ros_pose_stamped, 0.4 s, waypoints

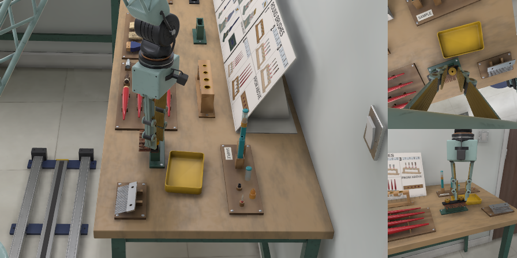R 547 -445 88, 0 0 -100, -88 48 0, 33. Base. Camera -917 -413 1136, 82 -8 -57, -6 -100 5
pose: {position: {x: 0.5467, y: -0.4450, z: 0.0876}, orientation: {x: -0.511, y: 0.860, z: 0.000, w: 0.001}}
gripper: {position: 0.0334}
base: {forward: 0.0000, left: 0.0000, turn_left: 0.000}

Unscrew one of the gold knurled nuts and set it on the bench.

pose: {position: {x: 0.5465, y: -0.4450, z: 0.0875}, orientation: {x: -0.209, y: 0.978, z: 0.000, w: 0.001}}
